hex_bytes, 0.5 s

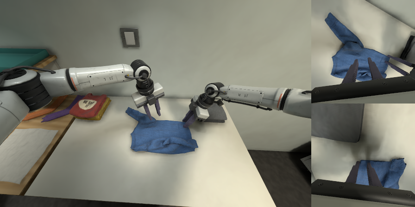R 172 551 380, -30 95 1, -5 0 -100, 29. L -6 459 364, 18 98 2, 88 -17 44, 37. Base. Head 3 46. Camera 570, 0 72 70, 100 0 0

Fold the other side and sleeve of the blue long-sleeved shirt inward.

8027FF818800800800C66B426207A48A1834B9DB6C800800800800800
